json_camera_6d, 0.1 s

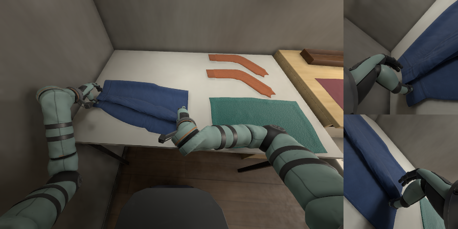R 39 23 506, 1 29 96, 5 -96 29, 51, tips 13 7 105, 18 72 105, 3 71 105. L -372 -94 582, 2 28 96, -5 96 -28, 52, tips 13 -7 104, 18 -71 105, 3 -71 105. Base. Head 0 42. Camera 1233, 0 -54 -84
{"right": {"position": [0.039, 0.023, 0.506], "rotation": [-0.999, -0.048, 0.026, 0.053, -0.956, 0.289], "gripper": 0.051, "thumb": [0.013, 0.007, 0.105], "index": [0.018, 0.072, 0.105], "middle": [0.003, 0.071, 0.105]}, "left": {"position": [-0.372, -0.094, 0.582], "rotation": [0.999, 0.042, -0.031, -0.049, 0.959, -0.279], "gripper": 0.052, "thumb": [0.013, -0.007, 0.104], "index": [0.018, -0.071, 0.105], "middle": [0.003, -0.071, 0.105]}, "base": [0.000, 0.000, 0.000], "head": [-0.001, 0.732]}

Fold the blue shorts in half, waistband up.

{"right": {"position": [0.039, 0.026, 0.504], "rotation": [-0.999, -0.048, 0.026, 0.054, -0.957, 0.285], "gripper": 0.052, "thumb": [0.013, 0.007, 0.105], "index": [0.018, 0.072, 0.105], "middle": [0.003, 0.072, 0.105]}, "left": {"position": [-0.372, -0.091, 0.579], "rotation": [0.999, 0.042, -0.031, -0.049, 0.959, -0.280], "gripper": 0.051, "thumb": [0.013, -0.007, 0.104], "index": [0.018, -0.072, 0.105], "middle": [0.003, -0.071, 0.105]}, "base": [0.000, 0.000, 0.000], "head": [-0.001, 0.732]}
